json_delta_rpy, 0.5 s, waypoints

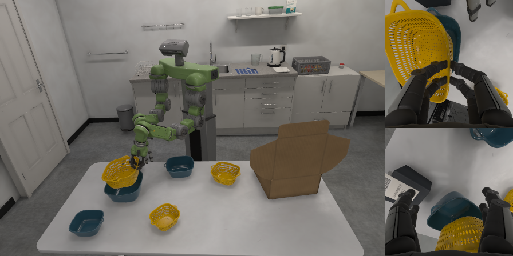R 480 83 167, 17 12 -98, -1 99 12, 126, tips 18 -74 147, 18 74 147, -18 74 147, -18 -74 147. L 593 211 230, 20 -19 -96, -69 66 -28, 0, tips 19 5 145, 18 -7 146, -18 -7 146, -18 5 145. Base. Camera 1142 1339 1102, -58 -66 -47, -72 69 -6

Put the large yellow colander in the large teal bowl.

{"right": {"position": {"x": 2.7, "y": -0.8, "z": -1.3}, "rotation": {"roll": 0.0, "pitch": 0.2, "yaw": 0.0}}, "left": {"position": {"x": 2.8, "y": -0.7, "z": -1.1}, "rotation": {"roll": -0.1, "pitch": -0.1, "yaw": 0.0}, "thumb": {"thumb_x": 0.0, "thumb_y": -21.1, "thumb_z": -12.1}, "index": {"index_x": 0.0, "index_y": 33.0, "index_z": -23.0}, "middle": {"middle_x": 0.0, "middle_y": 31.9, "middle_z": -21.0}, "ring": {"ring_x": 0.0, "ring_y": -28.0, "ring_z": -17.0}}, "base": {"forward": -9.0, "left": 3.8, "turn_left": -1.7}}
